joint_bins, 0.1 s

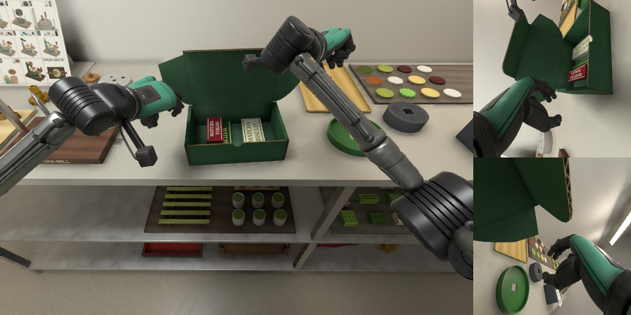R joints 59 17 -43 93 -25 -105 33, 622 -218 1048, 17 -63 -76, 85 -30 44, 36, tips 15 22 124, 24 72 125, 6 73 125, -10 40 66, -21 39 59. L joints 38 48 -33 122 30 -62 -4, 557 171 973, 53 24 -82, -66 72 -22, 36, tips 15 -21 124, 24 -72 125, 6 -72 125, -10 -40 66, -22 -40 59. Torso joints 252. Base. Head 0 41. Camera 135 1 1303, 67 0 -74, 0 -100 0

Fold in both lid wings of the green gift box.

124 127 141 131 138 134 134 98 128 128 128 128 128 128 128 128 128 128 128 128 128 128 128 126 120 128 130 103 112 148 96 128 128 128 128 128 128 128 128 128 128 128 128 128 128 128 128 128 128 128 128 128
